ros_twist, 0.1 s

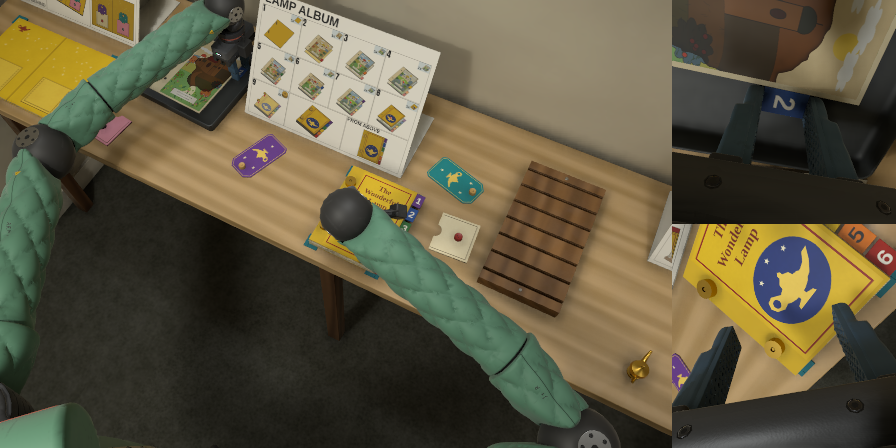R 723 -85 127, 41 11 -91, -60 -71 -36, 69. L 1014 409 19, -1 0 -100, 100 -5 -1, 31. Base. Camera 229 -347 1193, 39 25 -89, 49 -87 -3

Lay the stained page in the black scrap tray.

right_twist: {linear: {x: -0.015, y: -0.148, z: 0.070}, angular: {x: -0.54, y: -0.92, z: 1.20}}
right_gripper: {position: 0.072}
left_twist: {linear: {x: -0.005, y: -0.003, z: -0.002}, angular: {x: 0.00, y: 0.00, z: 0.00}}
left_gripper: {position: 0.000}
cmd_vel: {linear: {x: 0.000, y: 0.000}, angular: {z: 0.00}}
